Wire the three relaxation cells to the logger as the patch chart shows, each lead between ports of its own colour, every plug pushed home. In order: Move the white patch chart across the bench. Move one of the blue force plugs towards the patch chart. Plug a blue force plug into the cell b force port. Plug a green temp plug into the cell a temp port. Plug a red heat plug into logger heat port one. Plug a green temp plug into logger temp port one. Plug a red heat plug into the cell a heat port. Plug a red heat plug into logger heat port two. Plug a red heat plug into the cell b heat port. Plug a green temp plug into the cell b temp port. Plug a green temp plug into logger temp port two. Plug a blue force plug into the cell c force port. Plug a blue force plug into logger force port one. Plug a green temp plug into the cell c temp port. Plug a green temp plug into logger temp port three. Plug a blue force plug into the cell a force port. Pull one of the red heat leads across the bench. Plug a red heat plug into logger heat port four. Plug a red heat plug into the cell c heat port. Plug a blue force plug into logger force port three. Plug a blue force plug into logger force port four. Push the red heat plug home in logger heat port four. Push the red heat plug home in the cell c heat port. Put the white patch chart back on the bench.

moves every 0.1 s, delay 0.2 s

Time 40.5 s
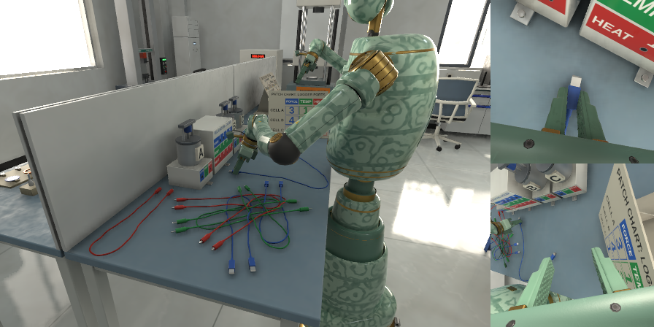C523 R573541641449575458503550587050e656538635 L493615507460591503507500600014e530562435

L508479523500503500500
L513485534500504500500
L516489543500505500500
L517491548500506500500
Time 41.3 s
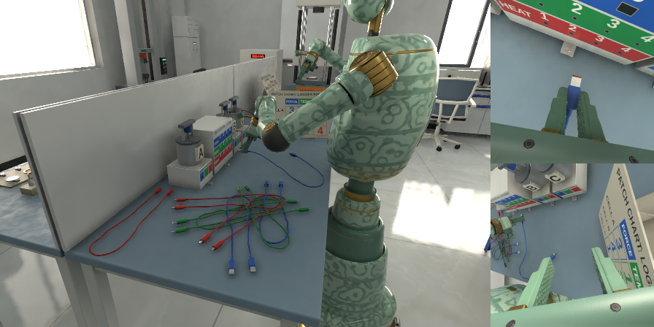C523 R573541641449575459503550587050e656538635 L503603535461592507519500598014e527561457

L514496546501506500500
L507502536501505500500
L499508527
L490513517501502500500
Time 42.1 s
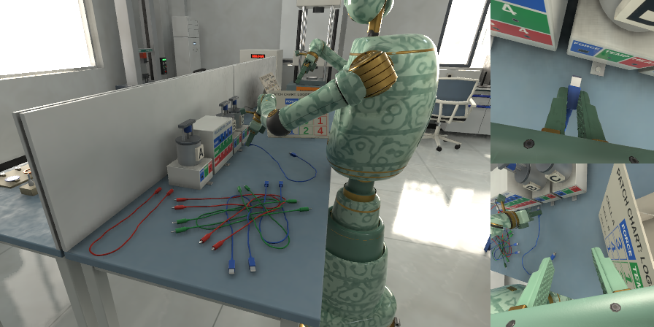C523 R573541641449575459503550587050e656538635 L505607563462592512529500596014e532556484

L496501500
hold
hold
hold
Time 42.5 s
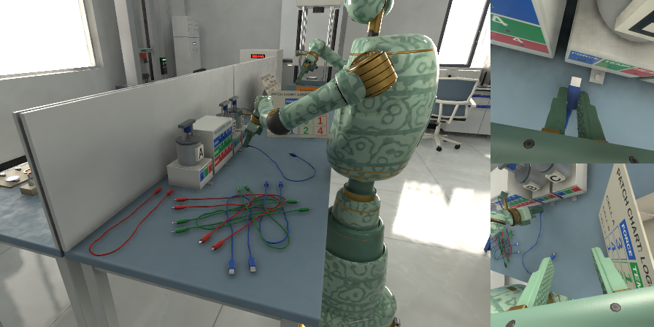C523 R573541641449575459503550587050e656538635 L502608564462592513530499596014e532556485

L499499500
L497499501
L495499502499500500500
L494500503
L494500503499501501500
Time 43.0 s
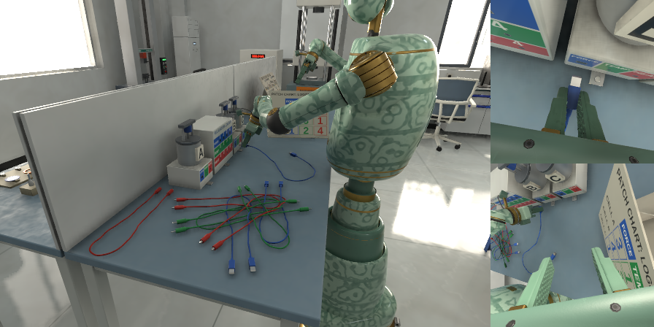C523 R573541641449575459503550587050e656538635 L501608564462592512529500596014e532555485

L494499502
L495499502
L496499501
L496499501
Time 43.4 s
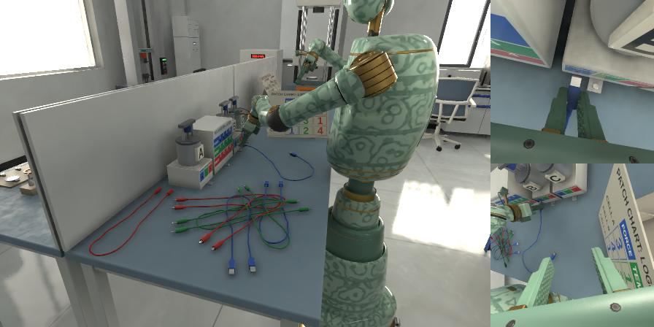C523 R573541641449575459503550587050e656538635 L499608565461591511530501595014e533554488

L496499501
L497500501
L498499501
hold
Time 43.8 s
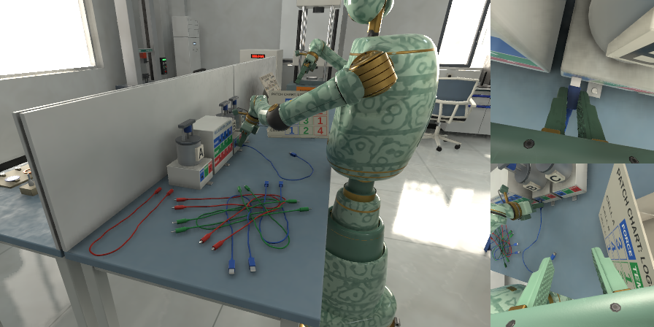C523 R573541641449575459503550587050e656538635 L497608566461592511530501595014e533553489

hold
L498499500
L497499501
L494499501
L492499502
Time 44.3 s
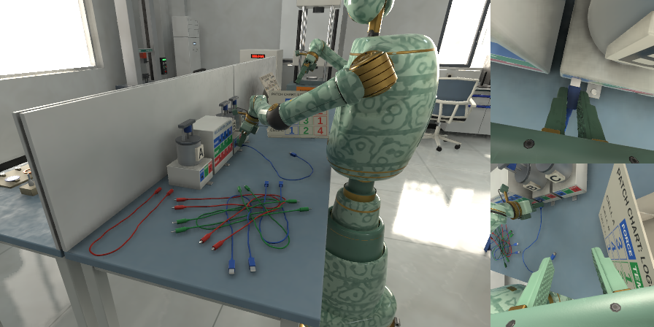C523 R573541641449575459503550587050e656538635 L497608566462592511530501595014e533553489

L492499502
L491499503
L490499503
L491499502
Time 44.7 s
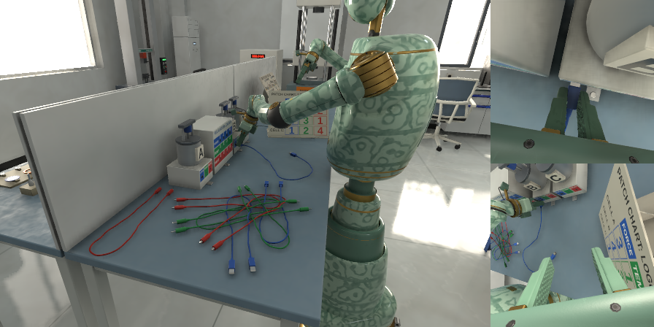C523 R574541640449575459503550587050e656538635 L495608566462592511530501595014e533552490

hold
hold
L493500502
hold
hold
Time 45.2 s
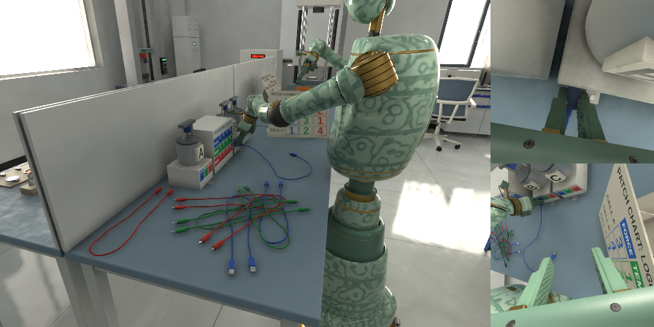C523 R574541640449575459503550587050e656538635 L494608567463592511530501595014e533551491

L497500500
L500499499
L501499499
hold
hold
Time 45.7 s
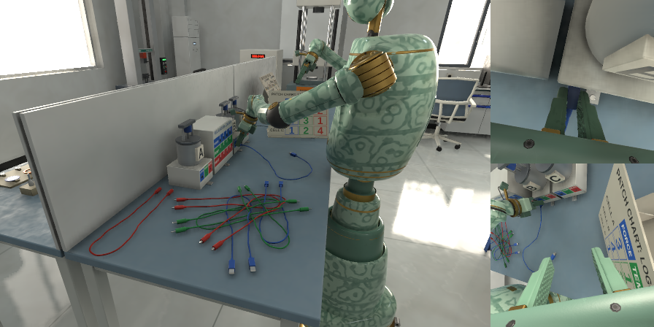C523 R573541641449575458503550587050e656538635 L494608567462592511530501595014e533552490

hold
L501499499500500500516
hold
hold
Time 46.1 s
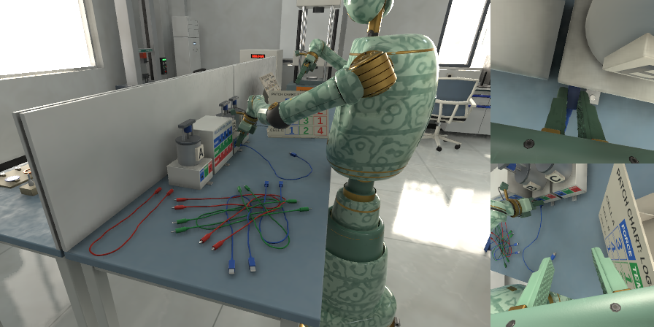C523 R573541641449575458503550587050e656538635 L494608567461592511530501595015e533552490

hold
hold
L502496499
L504492498e496497497
L507486496
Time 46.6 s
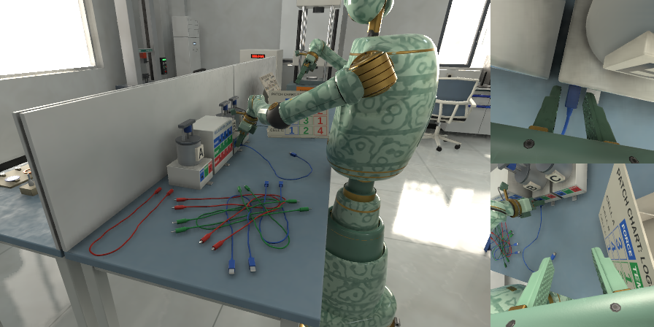C523 R573541641449575458503550587050e656538635 L495608567461592511530501595030e533552490

L509482492500502500500
L509482483500505500500
L507485472500508500500
L503491461500512500500
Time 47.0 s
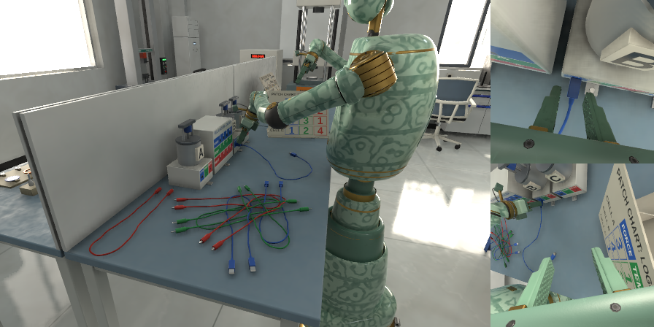C523 R573541641449575458503550587050e656538635 L497602565461591512531501595030e531551487

L500497453500515500500
L498501447500517500500
L498502446500518500500
L498502445499518500500e497496435
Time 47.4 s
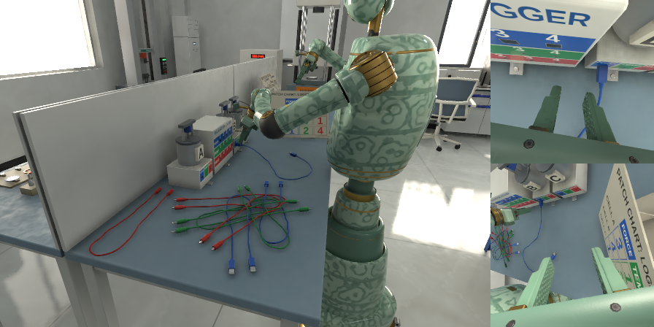C523 R573541641449575458503550587050e656538635 L499598549464591519547500588030e525555467

L498502445499518500500
L499503445500518500500
L499503445501518500500
L498502445500518500500
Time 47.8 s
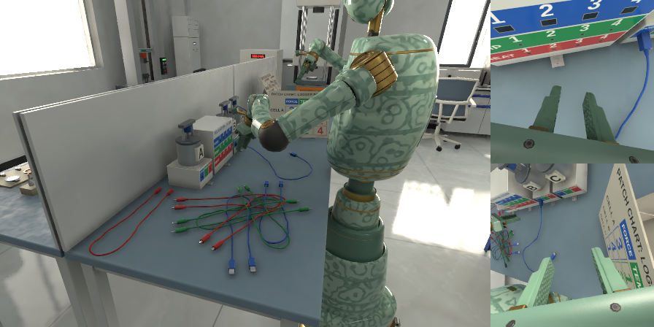C523 R573541641449575458503550587050e656538635 L498599526470591528569501573030e524554439

L498501445500518500500
L499502445500518500500
L499502446500518500500
L498504449501517500500
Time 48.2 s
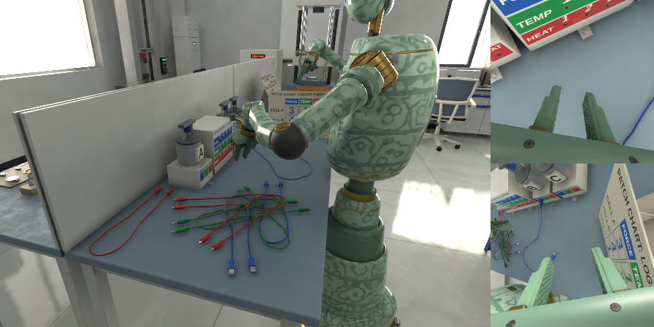C523 R573541641449575458503550587050e656538635 L498600502478591535586500552030e531549414

L498506454501515500500
L499508463500512500500
L499510474500509500500
L500510487500505500500
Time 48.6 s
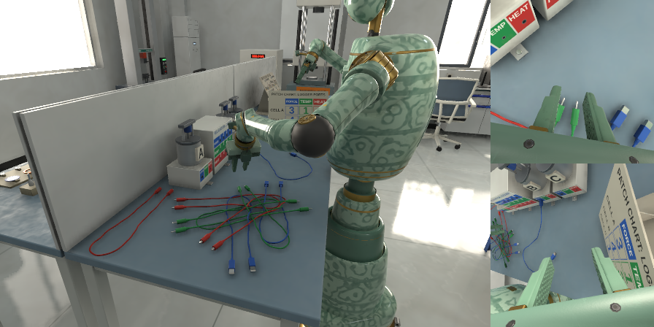C523 R573541640449575458503550587050e656538635 L497602480488591541596500529030e541540396

L500508495
L500504499
hold
L500500500
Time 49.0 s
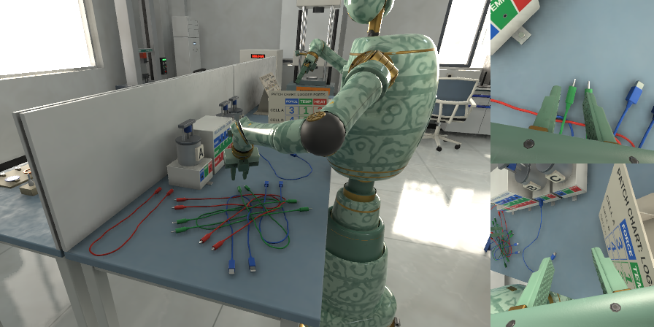C523 R573541640449575459503550587050e656538635 L497606473491590542598500521030e544538393

hold
L500501500500500500493
L501503500499501500500
L502507500497502500500
L501512500496502499500
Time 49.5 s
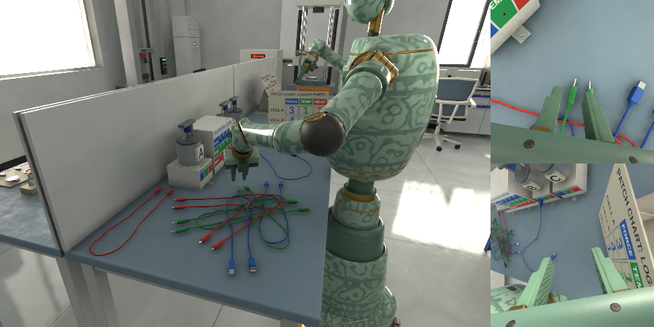C523 R573541641449575459503550587050e656538635 L497606473491591541598500521023e543538394

L501516501496502499500
L501517501497502500500
L501516500498501500500
L501513500
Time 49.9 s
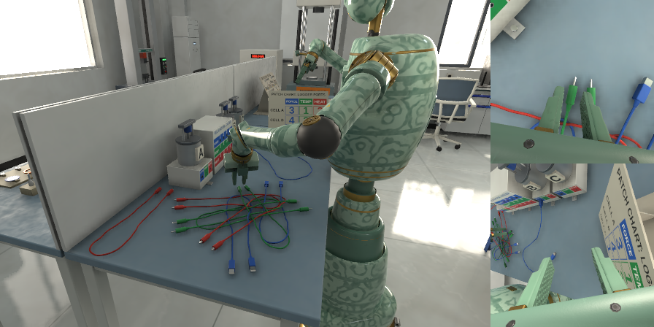C523 R573541641449575459503550587050e656538635 L498611473494593537598500518023e542541396

L501509500
L500505500
L500503500
hold
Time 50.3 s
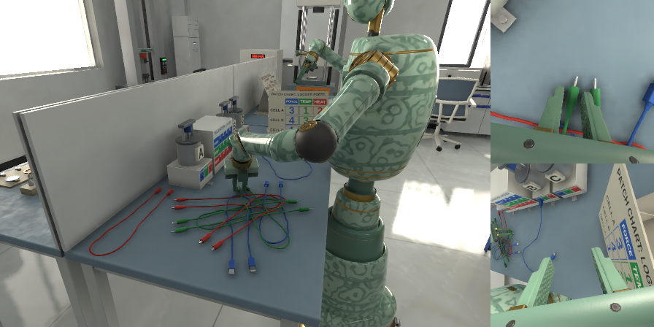C523 R573541641449575459503550587050e656538635 L498617473494593536599500517023e542544398

hold
hold
L500501500500500500477
hold
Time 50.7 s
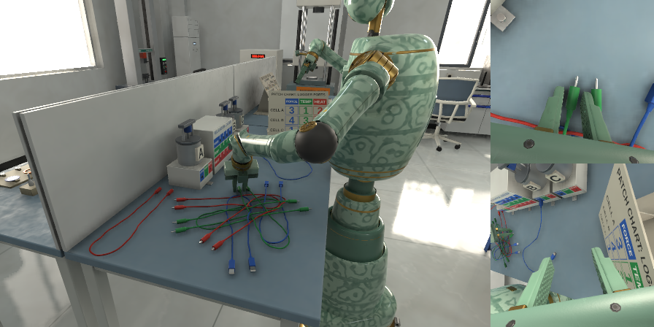C523 R573541641449575459503550587050e656538635 L498618473494593536599500517023e542544398

hold
hold
hold
hold
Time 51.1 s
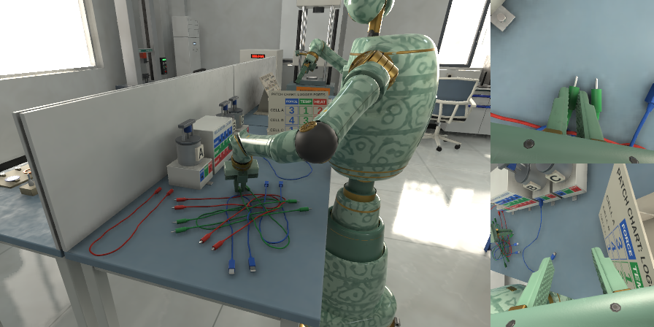C523 R573541641449575459503550587050e656538635 L498618473494593535599500517012e542544398

hold
L500497500
L500492500
L500484500
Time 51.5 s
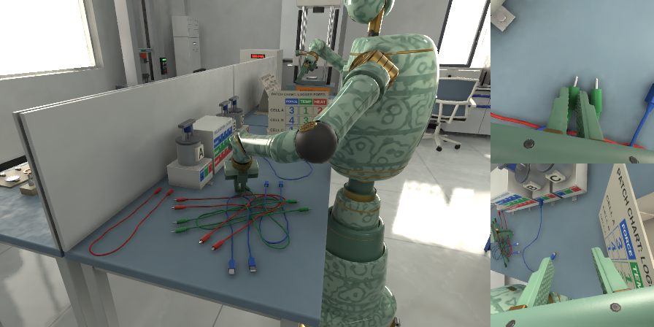C523 R573541641449575459503550587050e656538635 L498618473494593535599500517012e542544398

L500479500500498500500
L498478502501494500500
L496480504501490500500
L494485505501484500500
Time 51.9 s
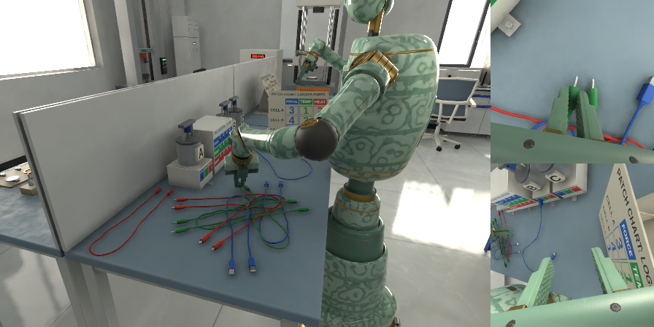C523 R573541641449575459503550587050e656538635 L498612473493593535598500518012e542542397

L491489506502479500500
L490492507502476501500
L490493508502475501500
L490494508502475501500
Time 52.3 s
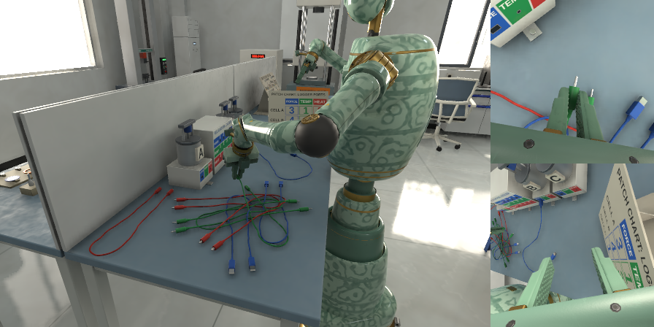C523 R573541641449575459503550587050e656538635 L495605476485593535592500540012e541540396

L490494507502475502500
L490494506502475502500
L490494506502475502500
L489496506501476502500
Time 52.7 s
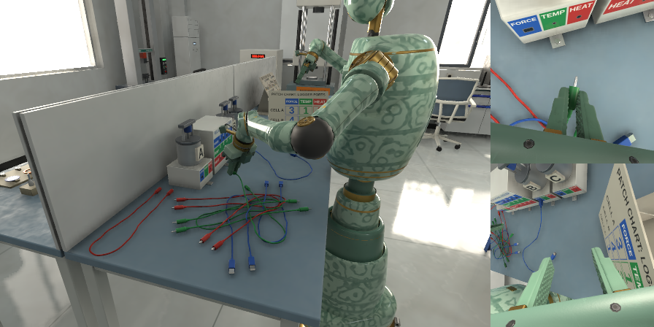C523 R573541641449575459503550587050e656538635 L490603479471591529570500571012e539542399

L489499506501478501500
L487505506501483501500
L485510506500488501500
L484514506500494501500
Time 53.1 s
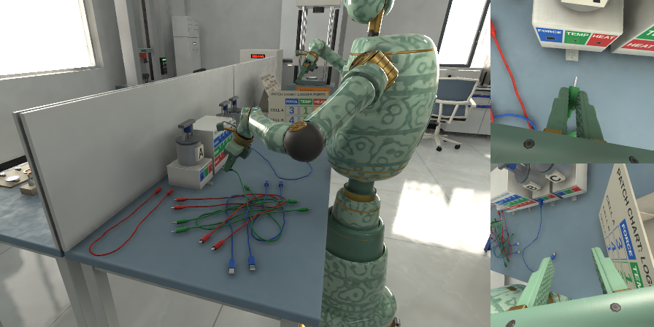C523 R573541641449575459503550587050e656538635 L486601482460590518541500591012e536547405

L484514505500498501500
L487510504
L491505503
L494502502
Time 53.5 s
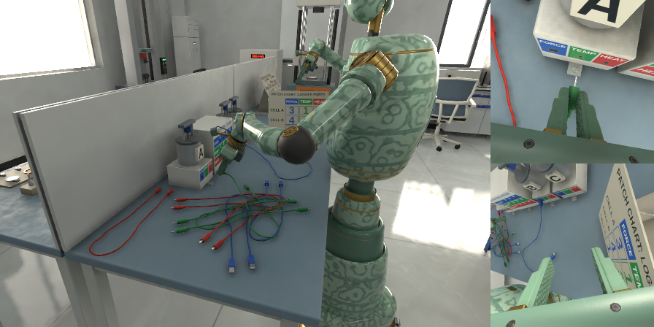C523 R573541641449575459503550587050e656538635 L479607484457589513531500595012e534551412

L496500501
hold
hold
hold
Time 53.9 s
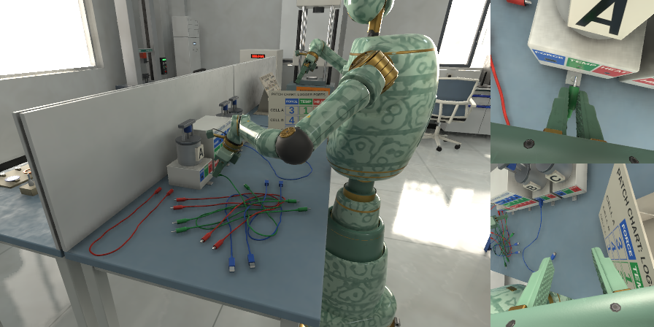C523 R573541641449575459503550587050e656538635 L476608485457589514531500595012e533552414

hold
hold
L499500501
L498501501
L497501502499500500500
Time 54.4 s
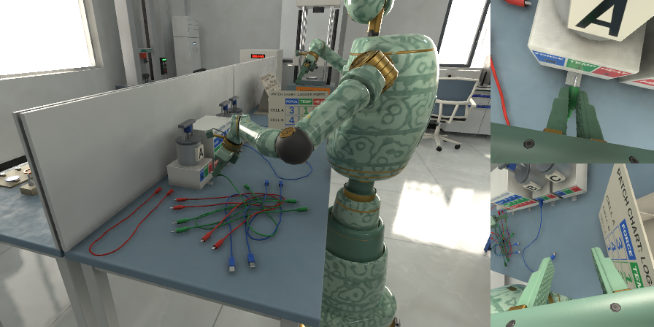C523 R573541641449575459503550587050e656538635 L475608485457589514531500595012e533552414

L496501502
L496500502
L496500501
L496499501
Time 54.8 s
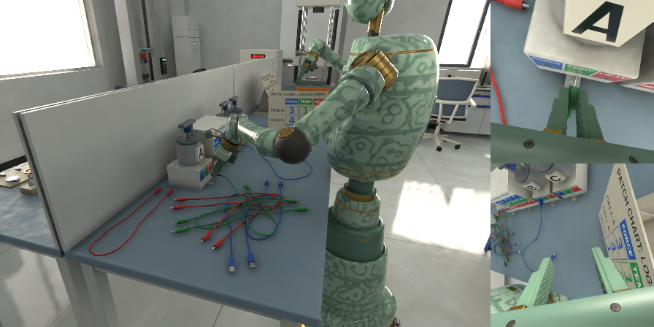C523 R573541641449575459503550587050e656538635 L474609486457589513531501595012e532552415

L496499502
hold
L497500501500500500500
hold
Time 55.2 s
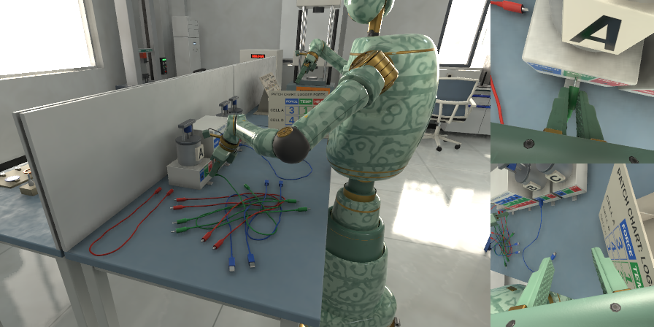C523 R573541640449575459503550587050e656538635 L472609486457589513531501595012e532553416

hold
hold
L498500500
L497500501
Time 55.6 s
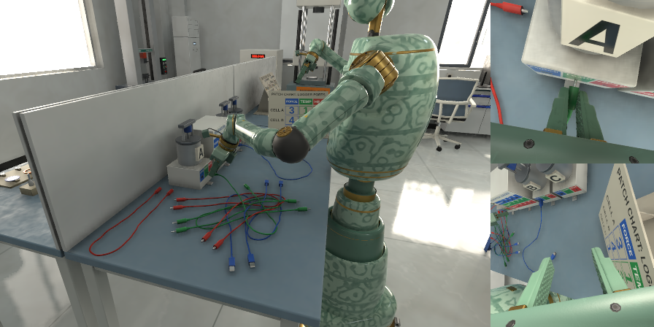C523 R573541640449575459503550587050e656538635 L472609486457589513531501595012e531553417

L494500502
L492500503
L491500503
L490500503
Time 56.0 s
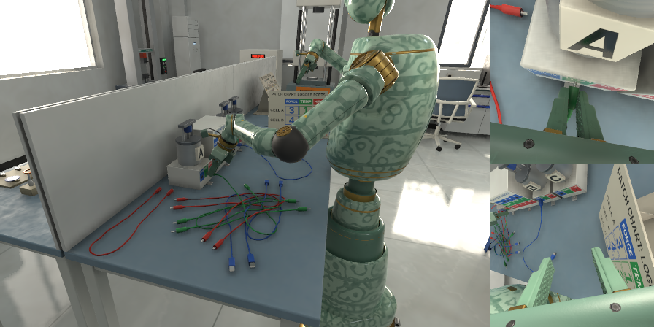C523 R573541640449575459503550587050e656538635 L471609487458590512531501595012e531553418

L489500503
L489500503
L491500503
hold
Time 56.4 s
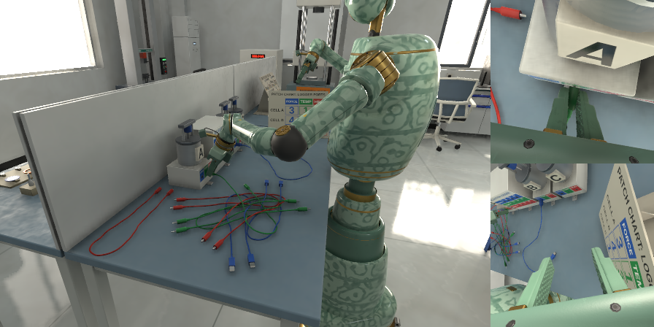C523 R574541640449575459503550587050e656538635 L469609487459590512531501595012e530553419

hold
hold
L497500501e500497497
L501500500
L502500500
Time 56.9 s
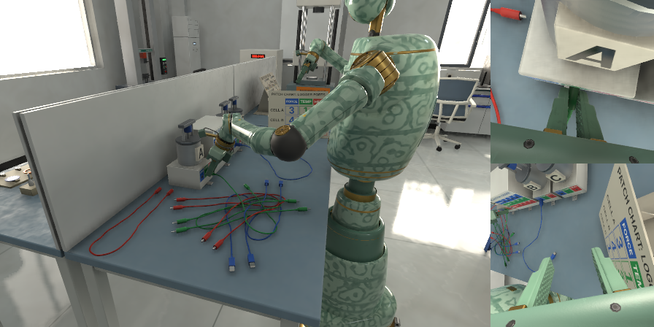C523 R574541640449575459503550587050e656538635 L469609487459590512531502595012e530553420

hold
hold
L502500500500500500519
hold
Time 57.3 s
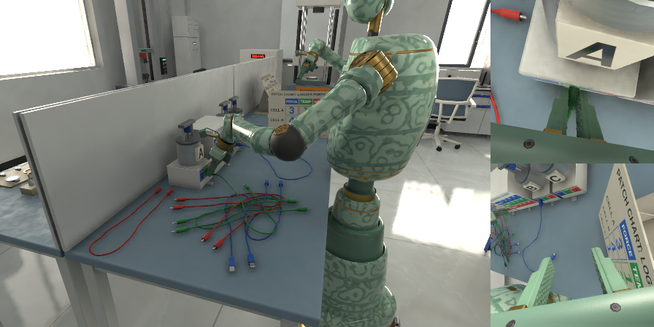C523 R573541641449575459503550587050e656538635 L469609487457589512531502595012e530552418

hold
hold
L501498500
L503495499
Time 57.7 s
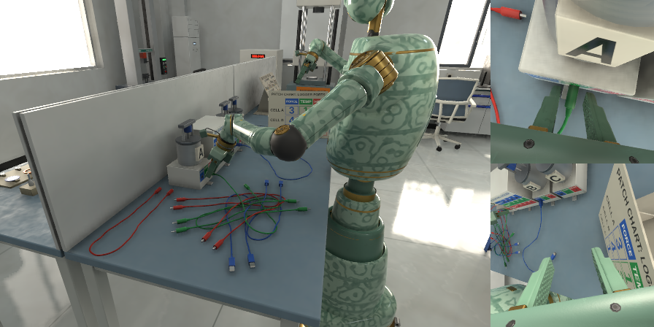C523 R573541641449575459503550587050e656538635 L470609487457589512530502595031e530552418

L505489497
L508483495
L507479489500498500500
L503478481500496499500
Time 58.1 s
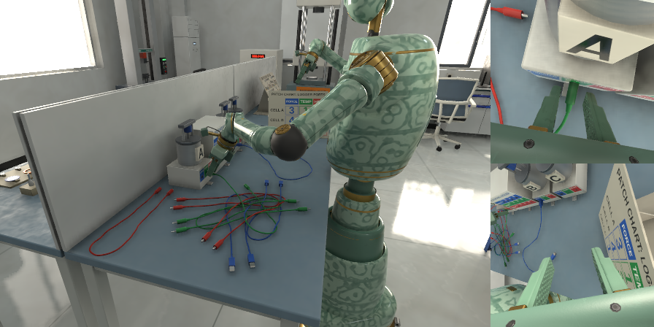C523 R573541641449575458503550587050e656538635 L471607487457589512530502595031e530551417

L495480472500494499500
L487482463500492499500
L481484457500490499500
L478486454500489499500
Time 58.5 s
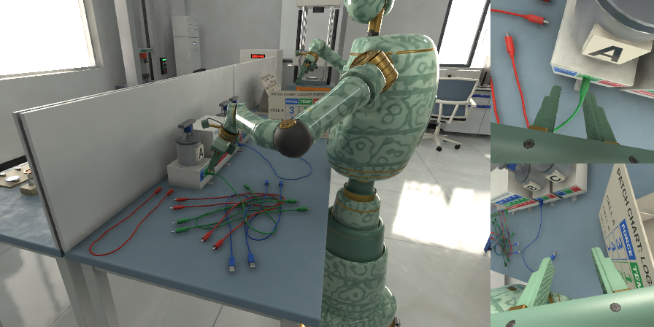C523 R573541641449575458503550587050e656538635 L472598479457590510525501597031e532546410

L476491459501488499500
L474499467501488499500
L472509479500489499500
L471520491500490500500
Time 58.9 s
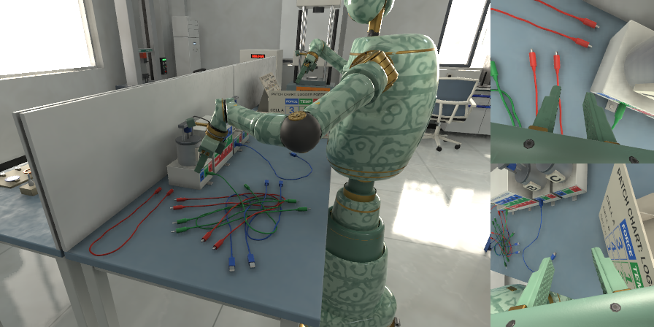C523 R573541640449575459503550587050e656538635 L463592460457590504509500600031e534540403

L475526500500491500500
L481527504500493500500
L489521504
L495515502500498501500
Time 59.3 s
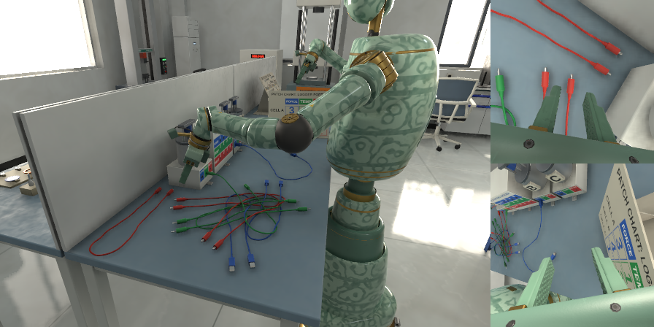C523 R573541641449575459503550587050e656538635 L451600455458591498494500600031e530543410

L499508501
hold
hold
hold
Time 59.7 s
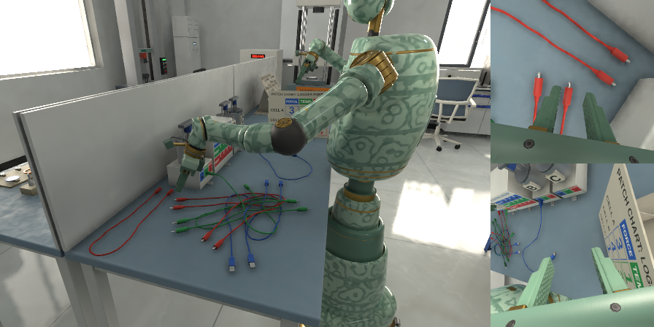C523 R573541640449575459503550587050e656538635 L448606455458591496489500599031e529547415

hold
L501503499500500500495
L501507499500499499500
L502512499500498499500
L502516498500497499500
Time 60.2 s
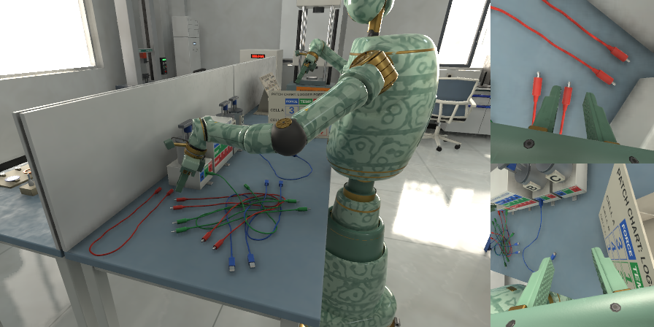C523 R573541641449575459503550587050e656538635 L448607455458591496490500599027e529547415

L502516498
L501514499500499500500
L501512500
L501510500
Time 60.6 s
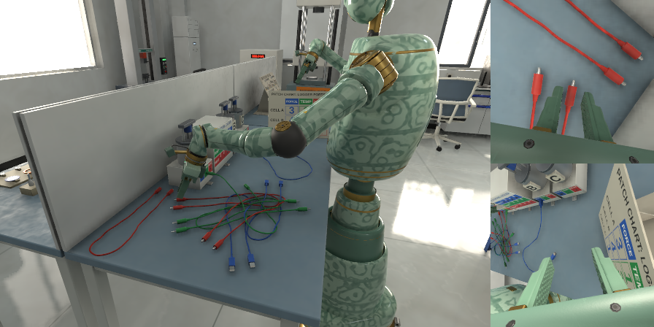C523 R573541641449575459503550587050e656538635 L449613455459591495486500599026e529549417

L500506500
L500502500
hold
hold
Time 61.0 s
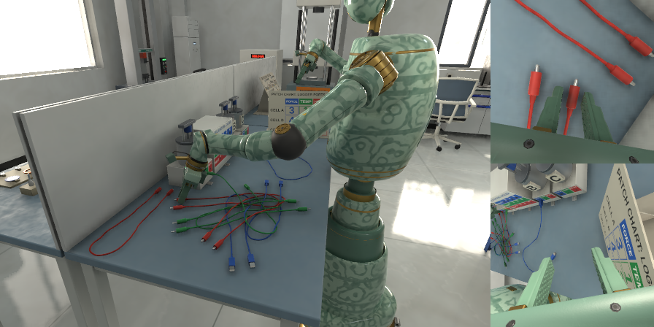C523 R573541641449575459503550587050e656538635 L449618455459591494486500599026e530551418

L500500500500500500475
hold
hold
hold
hold
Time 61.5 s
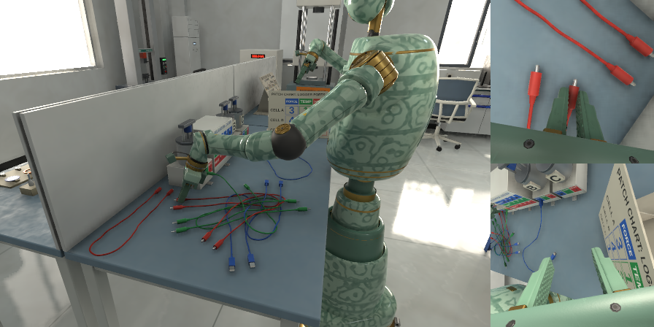C523 R573541640449575459503550587050e656538635 L449618455459591494486500599012e530551418

hold
L500496500
L501491500
L502483499
L504476498
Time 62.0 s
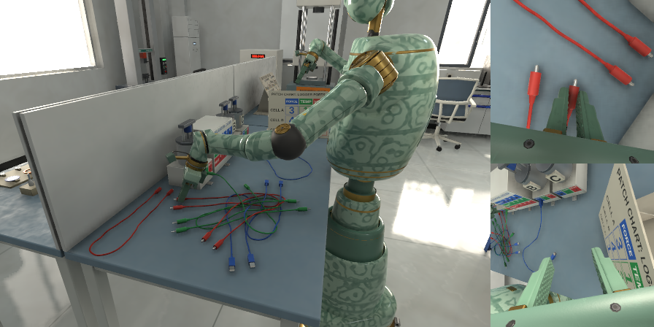C523 R573541641449575459503550587050e656538635 L449617455459591494486500599012e530551418

L509470496500502500500e502484482
L516466496500504500500
L524467499500505499500
L529473504499506499500
